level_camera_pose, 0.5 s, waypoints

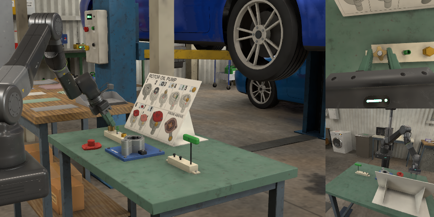R -240 434 1956, 42 86 29, 56 0 -83, 32. Base. Camera 1298, 0 19 98, 100 1 0
R440608739542586529556500417032 B500500500

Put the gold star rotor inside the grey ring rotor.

R440605739542586529556500417000
